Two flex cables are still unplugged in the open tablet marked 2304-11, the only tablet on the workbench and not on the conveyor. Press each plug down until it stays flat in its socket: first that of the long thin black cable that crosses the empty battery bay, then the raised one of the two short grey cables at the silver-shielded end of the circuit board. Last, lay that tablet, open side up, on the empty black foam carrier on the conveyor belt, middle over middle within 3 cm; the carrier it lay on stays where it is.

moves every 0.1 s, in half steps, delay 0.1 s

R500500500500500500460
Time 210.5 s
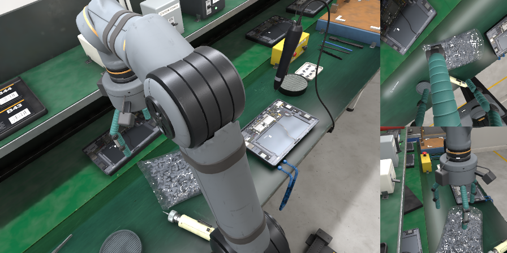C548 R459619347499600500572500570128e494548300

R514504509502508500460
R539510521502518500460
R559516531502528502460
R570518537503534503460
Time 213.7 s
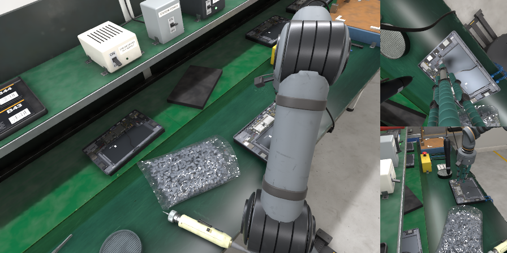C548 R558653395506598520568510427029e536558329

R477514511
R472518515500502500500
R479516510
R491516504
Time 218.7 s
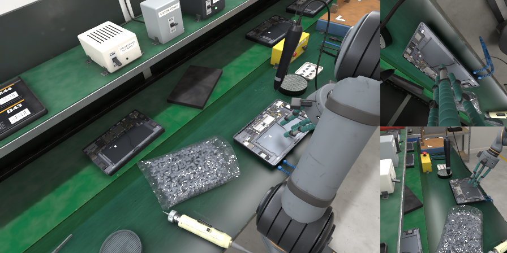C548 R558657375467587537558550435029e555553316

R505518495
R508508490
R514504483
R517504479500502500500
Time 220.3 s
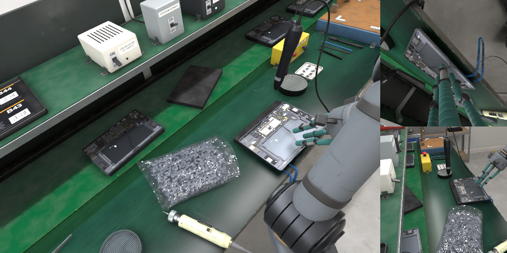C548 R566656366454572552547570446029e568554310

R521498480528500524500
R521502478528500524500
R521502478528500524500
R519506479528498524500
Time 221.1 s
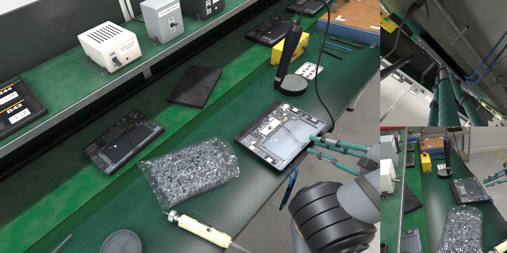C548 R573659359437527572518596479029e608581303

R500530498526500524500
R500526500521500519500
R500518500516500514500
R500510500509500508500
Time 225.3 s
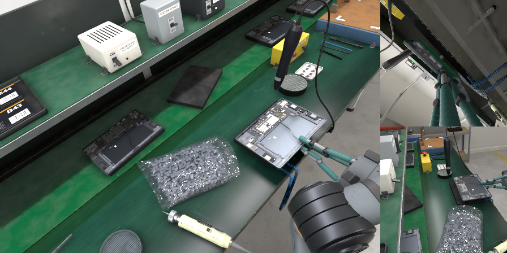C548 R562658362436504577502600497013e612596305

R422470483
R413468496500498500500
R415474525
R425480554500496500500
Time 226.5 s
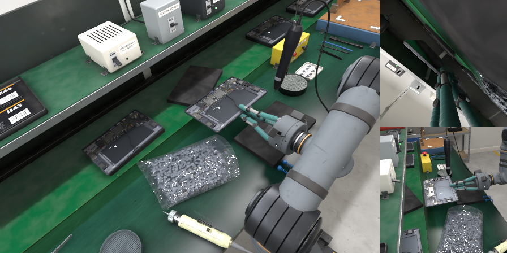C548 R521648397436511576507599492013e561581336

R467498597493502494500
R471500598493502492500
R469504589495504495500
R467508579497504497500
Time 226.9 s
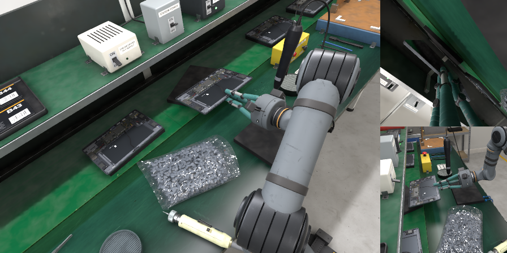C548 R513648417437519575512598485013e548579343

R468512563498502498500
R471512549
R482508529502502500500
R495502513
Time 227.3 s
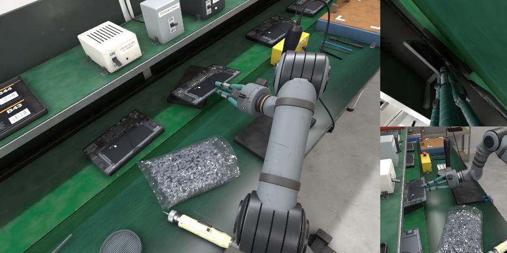C548 R505652430438522575514597483013e542583348

R503496505
hold
hold
hold
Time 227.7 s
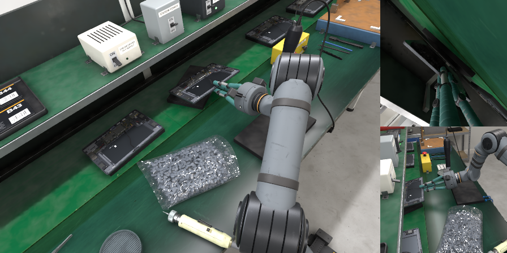C548 R505652431438522575514597483013e541583348

R494510507
R487520514
R485522513
R492516509
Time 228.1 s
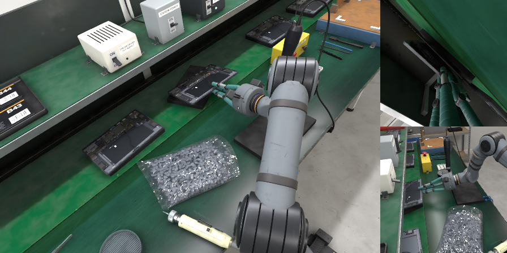C548 R503655433438522575514597483013e540587350

R497512503
R498512500
R500508500
hold
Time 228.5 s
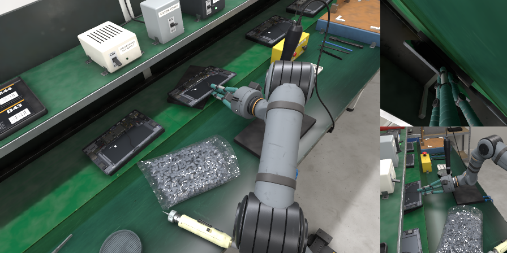C548 R503658433438521576513598484013e540590351

hold
hold
R500508498496500499537
R500512498
R501514496
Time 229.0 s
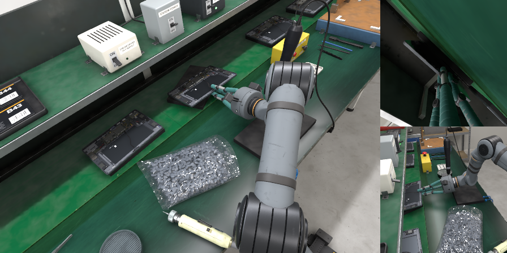C548 R503659433439522576514598483015e540591351

R500512498
R503512497
R502514498
R502512498
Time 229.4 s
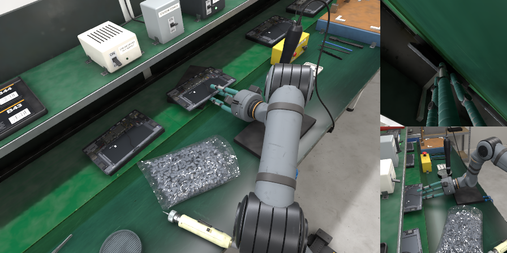C548 R503662433439522576514597482047e541593352

R502510498
R501508496
R501508496
hold
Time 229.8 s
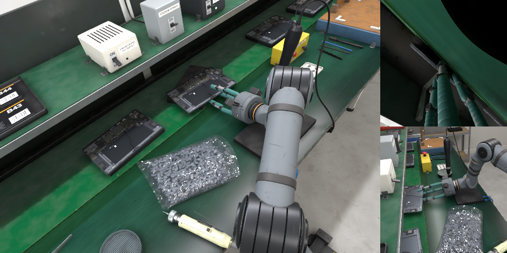C548 R503663433438521576513598483050e541594352

hold
R508504490
R514500481
R520496476
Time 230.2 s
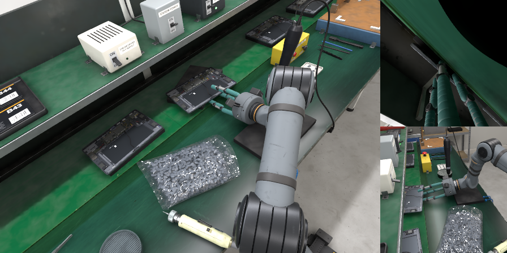C548 R505663431439522576514598483050e542593352

R517488479
R506478493
R492472507
R482480519
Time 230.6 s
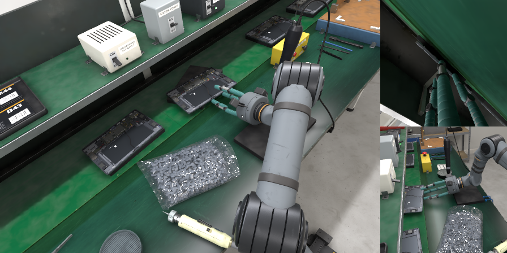C548 R506659429439522576514597482050e543589349

R476492528
R473500531
R475500531
R475502529
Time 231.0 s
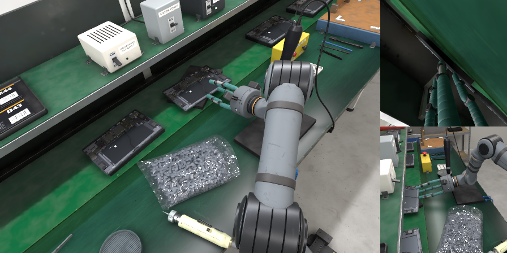C548 R501658435438522575514597482050e538590351

R478500526
R488500516
hold
hold
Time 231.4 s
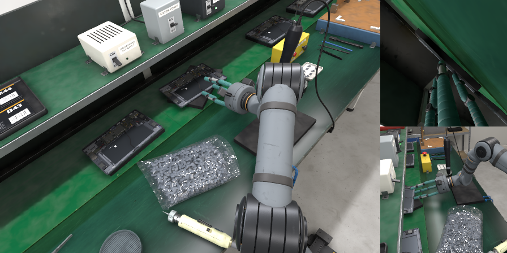C548 R498658439438522575514597482050e536591353

hold
R515482479500500498530
R534462458
R547448445
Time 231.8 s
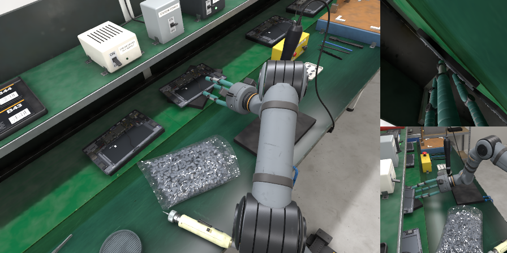C548 R501654435439523576515597482057e538586350

R549448441
R547454445500498502500
R539462453
R522478474
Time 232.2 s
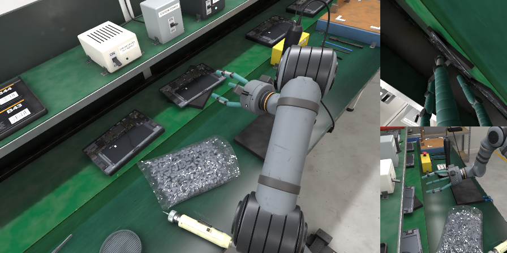C548 R511644423439523576514597482080e545575341

hold
R500500500
hold
hold
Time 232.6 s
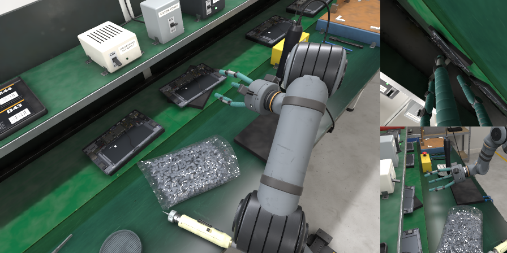C548 R512643422438523575514597482080e545574340

hold
hold
hold
hold
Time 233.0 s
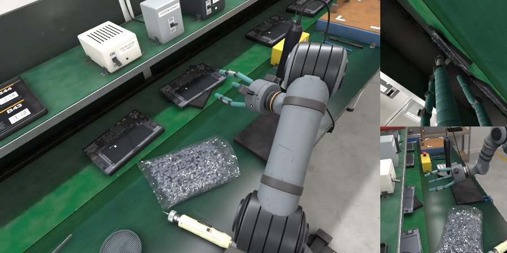C548 R512643422438523575514597482080e545574340

hold
hold
hold
hold
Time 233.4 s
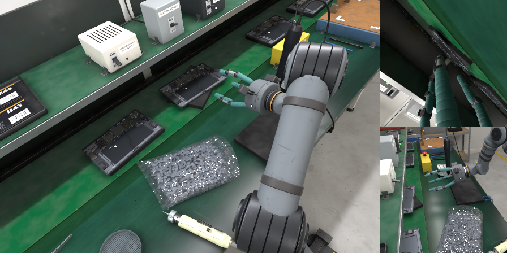C548 R512643422438523575514597482080e546574340

done
